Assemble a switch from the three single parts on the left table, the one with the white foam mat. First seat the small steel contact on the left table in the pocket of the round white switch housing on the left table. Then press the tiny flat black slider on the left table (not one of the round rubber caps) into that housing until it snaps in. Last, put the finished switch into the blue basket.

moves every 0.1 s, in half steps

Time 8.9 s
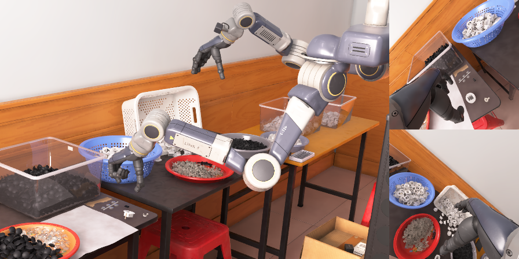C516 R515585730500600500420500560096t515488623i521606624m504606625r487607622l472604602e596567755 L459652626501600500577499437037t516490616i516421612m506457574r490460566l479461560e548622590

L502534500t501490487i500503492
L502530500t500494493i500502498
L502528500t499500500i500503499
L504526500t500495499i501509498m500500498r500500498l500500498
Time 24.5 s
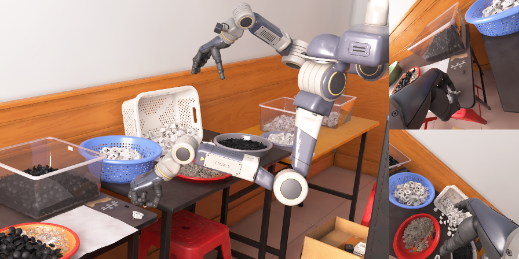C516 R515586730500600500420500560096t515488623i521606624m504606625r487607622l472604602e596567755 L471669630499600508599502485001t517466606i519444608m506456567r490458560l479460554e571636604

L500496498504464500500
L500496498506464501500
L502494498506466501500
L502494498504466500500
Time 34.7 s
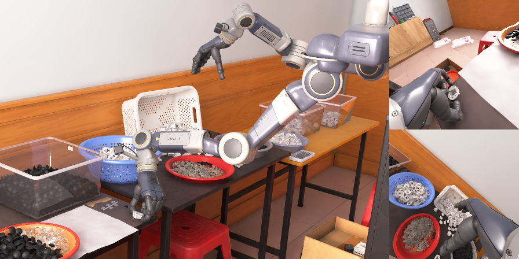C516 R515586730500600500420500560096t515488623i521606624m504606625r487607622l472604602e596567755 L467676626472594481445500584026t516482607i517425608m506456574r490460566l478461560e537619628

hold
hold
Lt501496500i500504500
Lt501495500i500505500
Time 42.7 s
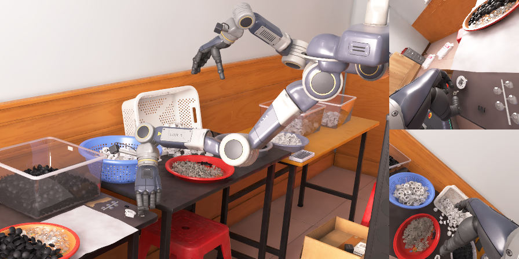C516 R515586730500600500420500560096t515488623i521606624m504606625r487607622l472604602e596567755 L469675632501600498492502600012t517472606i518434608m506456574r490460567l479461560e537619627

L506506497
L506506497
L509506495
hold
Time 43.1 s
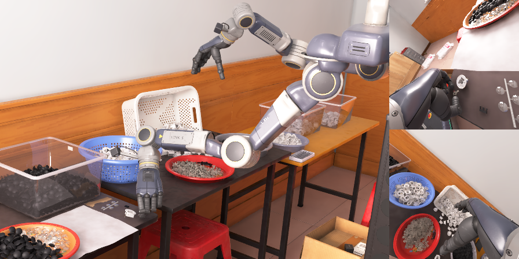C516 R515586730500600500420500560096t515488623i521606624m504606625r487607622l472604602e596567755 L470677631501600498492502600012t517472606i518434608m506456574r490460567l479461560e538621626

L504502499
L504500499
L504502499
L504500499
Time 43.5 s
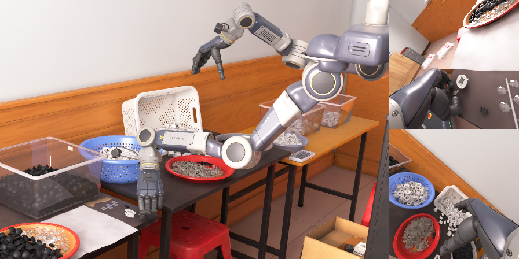C516 R515586730500600500420500560096t515488623i521606624m504606625r487607622l472604602e596567755 L471677631500600498492502600012t517472606i518434608m506456574r490460567l479461560e539621626

L504500499
L504502499
L504502497
L502498500
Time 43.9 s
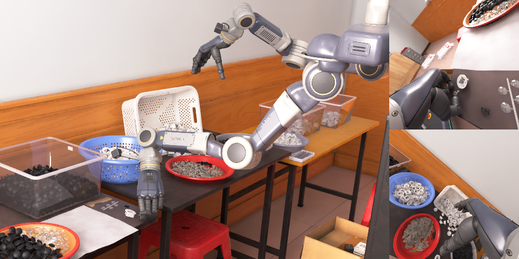C516 R515586730500600500420500560096t515488623i521606624m504606625r487607622l472604602e596567755 L471678631500600498492502600012t517472606i518435608m506456574r490460567l479461560e539621625

Li499499500
hold
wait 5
L504500499498500502500
hold
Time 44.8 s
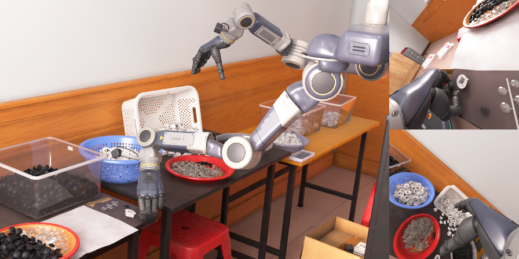C516 R515586730500600500420500560096t515488623i521606624m504606625r487607622l472604602e596567755 L471678631500600497492503600012t517472606i517434608m506456574r490460567l479461560e539621626

L504502499
L504504499
L504504497t501500501
L502498500
hold
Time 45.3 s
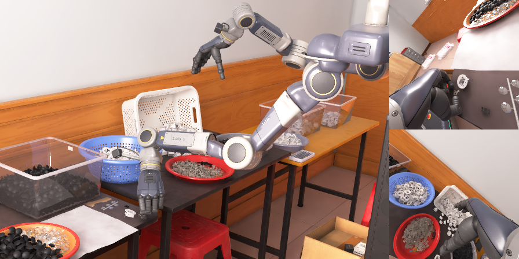C516 R515586730500600500420500560096t515488623i521606624m504606625r487607622l472604602e596567755 L471678631500600497492503600012t518472606i517434608m506456574r490460567l479461560e539621626

hold
Lt500501501
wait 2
L500500500
Lt500496500i501504500
Lt500495500i500505500
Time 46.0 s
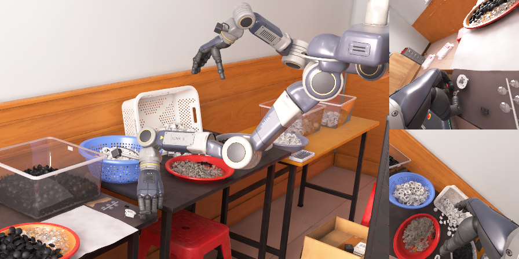C516 R515586730500600500420500560096t515488623i521606624m504606625r487607622l472604602e596567755 L471678631500600497492503600009t517470606i518436608m506456574r490460567l479461560e539621626

hold
Li500505500
Li500505500
Lt500499500i500505500
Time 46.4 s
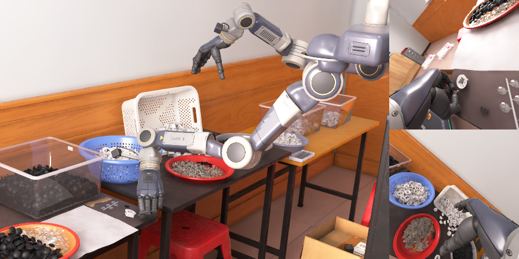C516 R515586730500600500420500560096t515488623i521606624m504606625r487607622l472604602e596567755 L471678631500600497492503600003t517467606i518441608m506456574r490460567l479461560e539621626

Lt500498500i500505500
Lt500501500i500501500r500500499
Lt501498498i501502498m500500498r500500498l500500498
Lt501497498m500500497r500500497l501500497
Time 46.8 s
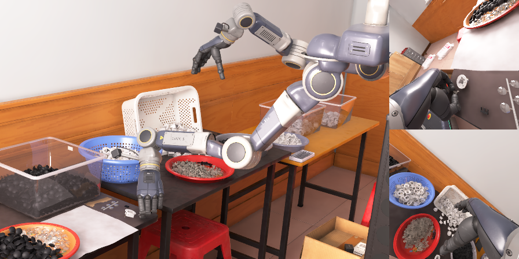C516 R515586730500600500420500560096t515488623i521606624m504606625r487607622l472604602e596567755 L471678631500600497492503600002t518466606i519443607m506456573r490460565l478461559e539621626

Lt501496499i501503499m500500497r500500497
Lt500497499i500504499m500500497r500500497l501499497
Lm500500497r500500497
L502494500m500500497r500500497l500500498
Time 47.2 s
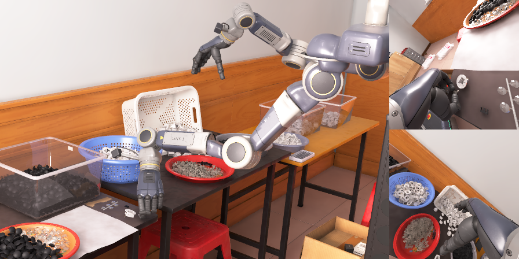C516 R515586730500600500420500560096t515488623i521606624m504606625r487607622l472604602e596567755 L471678631500600497492503600002t518466606i518443608m507456569r490460561l479460555e539621626

L502490500m500500497r500500497l500500498
L502484500
L502482498i501504498m500500497r500499498l500499498
L502486498
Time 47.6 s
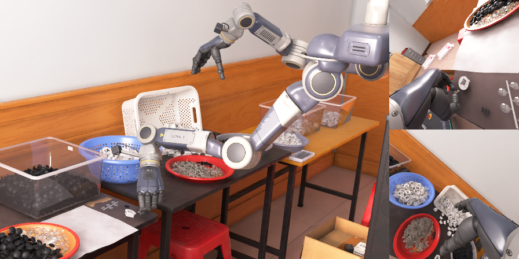C516 R515586730500600500420500560096t515488623i521606624m504606625r487607622l472604602e596567755 L471675631500600497492503600002t518466606i519443608m507456566r490459559l479460553e539621625

hold
Lr500499499
hold
L502496500500498502500
L500488500499494506500
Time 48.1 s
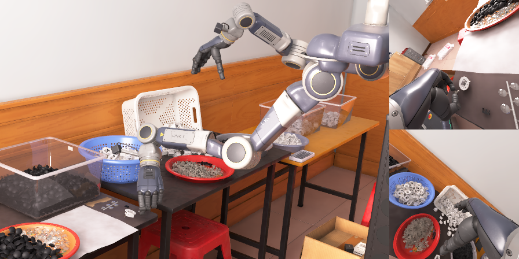C516 R515586730500600500420500560096t515488623i521606624m504606625r487607622l472604602e596567755 L471674631499600497491503600002t518466606i519443608m507456565r490458558l479459553e539621625

L498478498500490514500
L494478497499486522500
L491484495497482528500
L487490494494480532500
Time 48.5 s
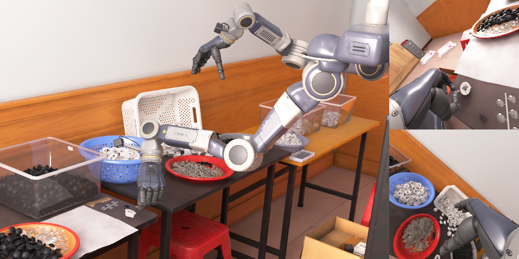C516 R515586730500600500420500560096t515488623i521606624m504606625r487607622l472604602e596567755 L468671630485599495480502598002t518466606i519443608m507456565r490458558l479459553e541623625

L486494496494480532500
L486500496494482532500
L488504497492482529500
L492510497493486521500
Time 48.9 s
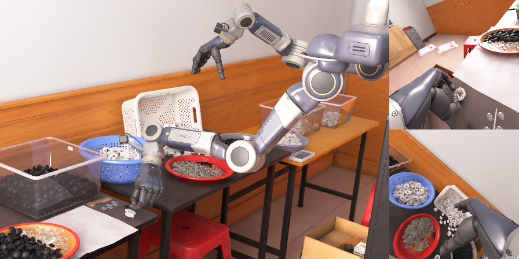C516 R515586730500600500420500560096t515488623i521606624m504606625r487607622l472604602e596567755 L464671629464592486466500594002t518466606i519443608m507456565r490458558l479459553e542624626

L494512497496490516500
L496508498
L500502500
hold
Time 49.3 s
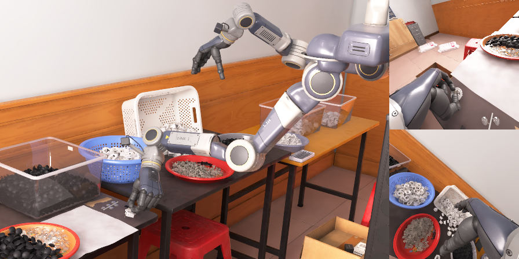C516 R515586730500600500420500560096t515488623i521606624m504606625r487607622l472604602e596567755 L462672628458589483462500592002t518466606i519443608m507456565r490458558l479459553e542623627

hold
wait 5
L502500500
L502502500
L500502500
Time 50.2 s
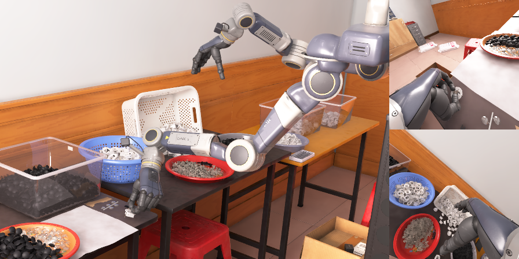C516 R515586730500600500420500560096t515488623i521606624m504606625r487607622l472604602e596567755 L462673629458589483462500592002t518466606i519443608m507456565r490458558l479459553e542623627

L500502500
hold
L502500498
hold
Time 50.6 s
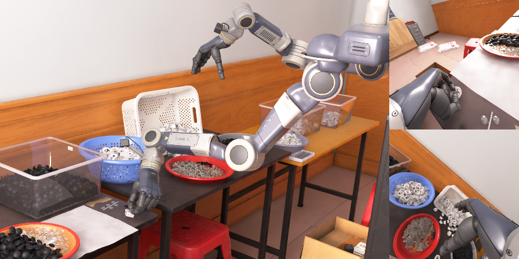C516 R515586730500600500420500560096t515488623i521606624m504606625r487607622l472604602e596567755 L462674629458589483462500592002t518466606i519443608m507456565r490458558l479459553e542623627

Lt500498499
Lt500499500i500501500
Lt500501500i500499500
Lt500503500i500498500
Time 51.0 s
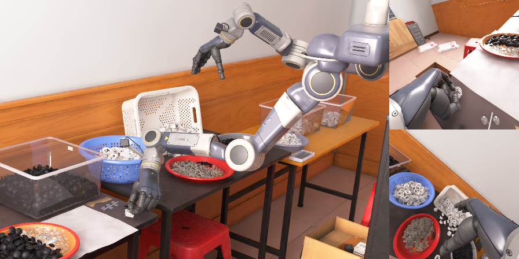C516 R515586730500600500420500560096t515488623i521606624m504606625r487607622l472604602e596567755 L462674628458589483462500592002t518466606i519443608m507456565r490458558l479459553e542623627

Lt500504501i500496500
Lt500504500
Li499497500
Li499498500
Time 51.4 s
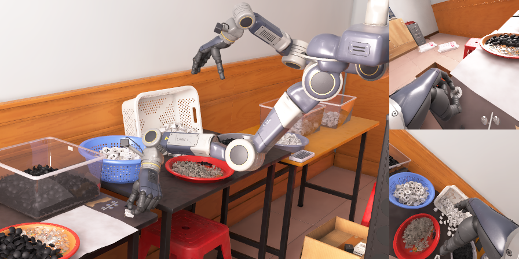C516 R515586730500600500420500560096t515488623i521606624m504606625r487607622l472604602e596567755 L462674628458589483462500592008t518471606i518439608m507456565r490458558l479459553e542623627

hold
hold
L506484503
L509470507500502500500i501500500
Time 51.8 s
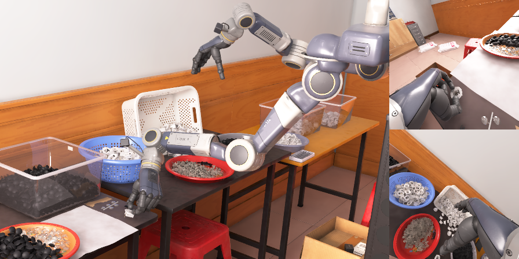C516 R515586730500600500420500560096t515488623i521606624m504606625r487607622l472604602e596567755 L462673629458589483462500592009t518471606i518438608m507456565r490458558l479459553e542623627

L507470507500512496500t500498500i500499500m500501504r500501502l500501502
L504478502503524490500m500500506r500503503l500501504
L502484502503532488500m500500506r500501506l500501503
L502486502504534486500t500501500i500498500m500500505
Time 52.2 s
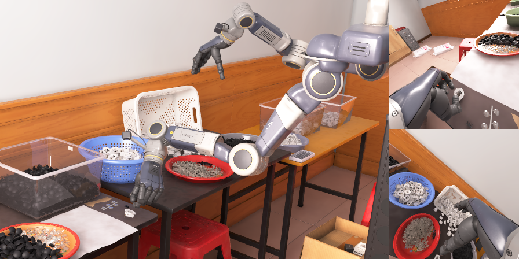C516 R515586730500600500420500560096t515488623i521606624m504606625r487607622l472604602e596567755 L463668630461592490474500596008t518470606i518437608m507457570r491461560l478460555e545626624

L500484502502532486500l500500502
L500484504500532486500r500500502
L498486504500534488500m500500501r500500502
L498486504500534488500l500500502
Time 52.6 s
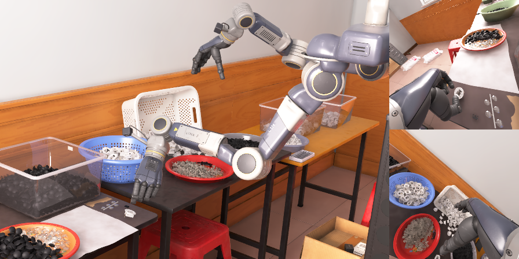C516 R515586730500600500420500560096t515488623i521606624m504606625r487607622l472604602e596567755 L463665631471596500502500600010t518471606i518435608m507457574r490460565l478460558e547627620

L500486504500532486500e498498484
L499486506498532486500l501500501e494496483
L497486508498532488500
L497488508496532487500
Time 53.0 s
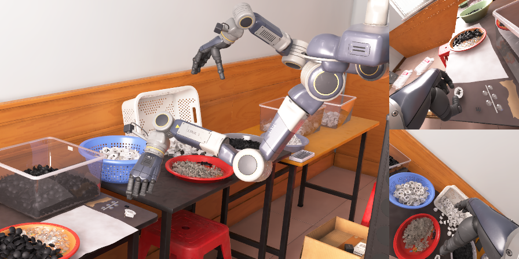C516 R515586730500600500420500560096t515488623i521606624m504606625r487607622l472604602e596567755 L463663632482598505527500596010t518471606i518435608m507457574r490460566l479460559e546627617

L497488508496534487500
L497486506495534489500
L497486508493532489500
L497488508493532489500
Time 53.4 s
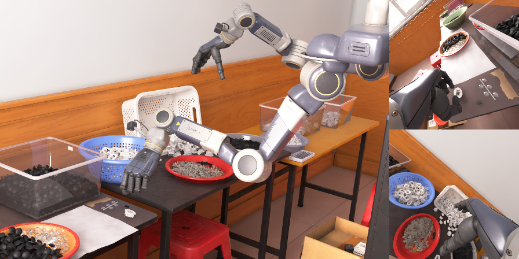C516 R515586730500600500420500560096t515488623i521606624m504606625r487607622l472604602e596567755 L462660634492600504550501586010t518471606i518435608m507457574r490460566l479460559e546627615

L497488508493532489500
L497488510491534491500
L497488510491534491500
L497488510491532491500
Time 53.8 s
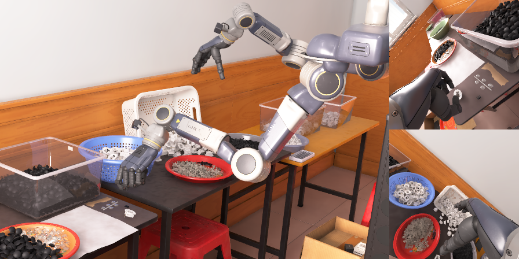C516 R515586730500600500420500560096t515488623i521606624m504606625r487607622l472604602e596567755 L461658636501600498571501571010t518471606i518435608m507457574r490460566l479460559e545626614

L497488510489532493500
L497490510489532493500
L497490510489532493500
L497490510489534495500e491492489
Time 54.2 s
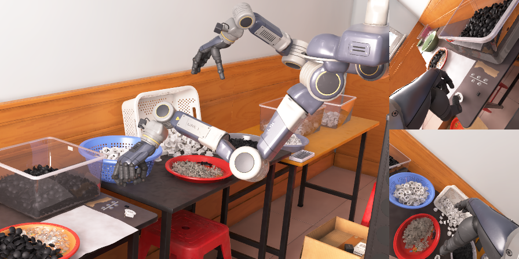C516 R515586730500600500420500560096t515488623i521606624m504606625r487607622l472604602e596567755 L460656638505599489586501551010t518471606i518435608m507457574r490460566l479460559e543625613

L499490510489534495500
L499492510487532494500
L499492512486532496500
L499492510488532497500
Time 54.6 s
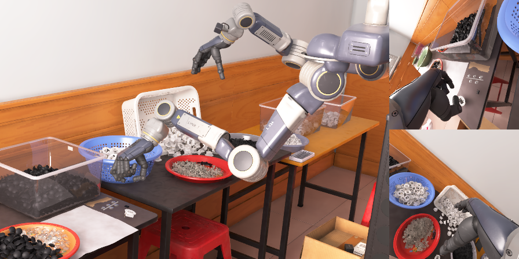C516 R515586730500600500420500560096t515488623i521606624m504606625r487607622l472604602e596567755 L459654639505597477596502528010t518471606i518435608m507457574r490460566l479460559e542624611

L499492510488534499500
L501492510486534498500
L501494510486532500500
L501492508488532500500
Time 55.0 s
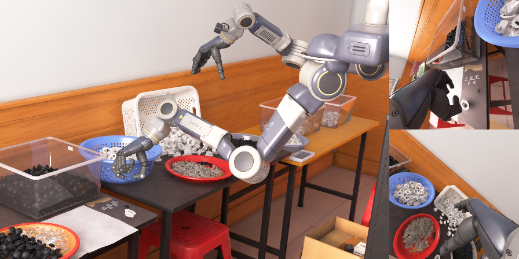C516 R515586730500600500420500560096t515488623i521606624m504606625r487607622l472604602e596567755 L458653641499594467600502502010t518471606i518435608m507457574r490460566l479460559e543624609

L501494508488532500500
L501494510488532502500e502500484
L501494508487534504500
L501494506487534504500
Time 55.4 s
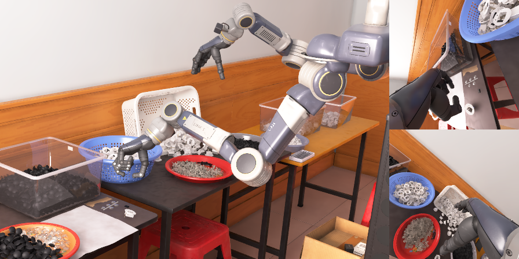C516 R515586730500600500420500560096t515488623i521606624m504606625r487607622l472604602e596567755 L457652643488591459597502477010t518471606i518435608m507457574r490460566l479460559e545625605

L501494506487532504500
L501496506487532504500
L503496508487532506500
L503496506489532507500
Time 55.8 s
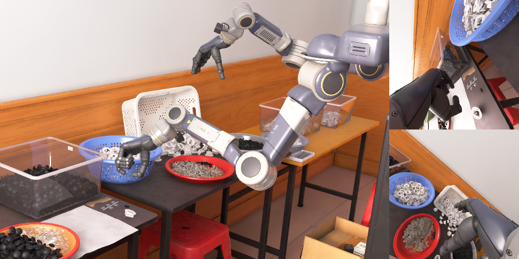C516 R515586730500600500420500560096t515488623i521606624m504606625r487607622l472604602e596567755 L457651644474585455589502454010t518471606i518435608m507457574r490460566l479460559e548626602

L503498504489534507500
L503498504491532509500
L504498502495518505500
L502498500498506502500
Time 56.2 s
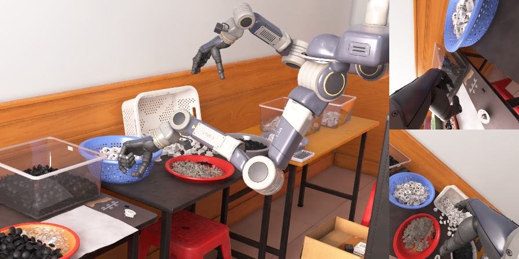C516 R515586730500600500420500560096t515488623i521606624m504606625r487607622l472604602e596567755 L457651645461581456577503436010t518471606i518435608m507457574r490460566l479460559e552627599

hold
hold
hold
R504508500e500510500 L504506500e495504495
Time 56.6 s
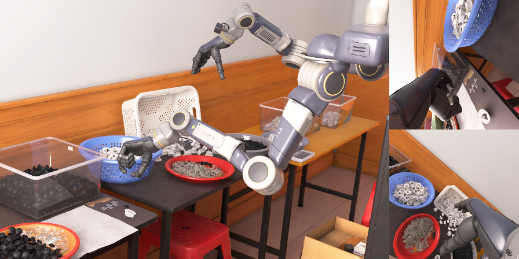C516 R515586730500600500420500560096t515488623i521606624m504606625r487607622l472604602e596567755 L456651645460581456576503435010t518471606i518435608m507457574r490460566l479460559e552627599

R504522500e500524500 L504522500e495518495
R502538500e500538500 L502538500e498534500
R502548500e500546500 L502548500e501542504
R502546500e500546500 L502546500e500542502
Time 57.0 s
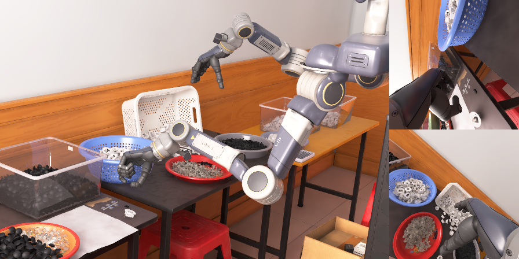C516 R515595730500600500420501560096t515488623i521606624m504606625r487607622l472604602e596575755 L457660645460581456576503436010t518471606i518435608m507457574r490460566l479460559e552634598

R504544500e500544500 L502542500e498540502
R504540500e500542500 L502538500e498540502
R504538500e500540500 L502536500e498540502
R502534500e498538498 L502534500e496538500
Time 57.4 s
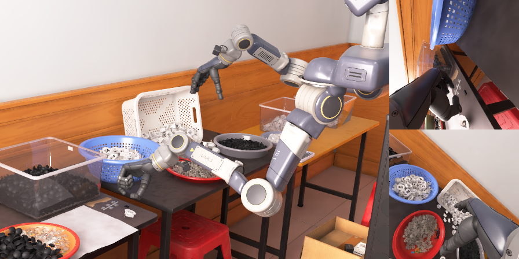C516 R515604730500600500420500560096t515488623i521606624m504606625r487607622l472604602e596584755 L456669645460581456576503436010t518471606i518435608m507457574r490460566l479460559e552643599

R502526500e496532498 L502526500e494536499
R502512500e498518498 L502512500e494522499
hold
L504496500
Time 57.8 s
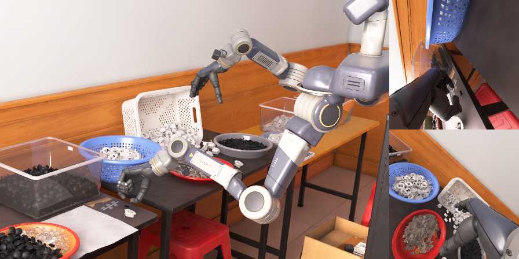C516 R515607730500600500420500560096t515488623i521606624m504606625r487607622l472604602e596588755 L456672645460581456576503436010t518471606i518435608m507457574r490460566l479460559e551648598

hold
R504500500
hold
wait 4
L502504500491500507500
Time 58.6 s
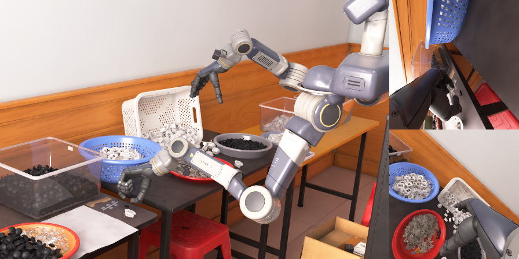C516 R515607730500600500420500560096t515488623i521606624m504606625r487607622l472604602e596588755 L456672645460580456576503436010t518471606i518435608m507457574r490460566l479460559e551648598

L502510500482500516500
L502512502480500518500
L502510500480500518500
L502508500486500512500
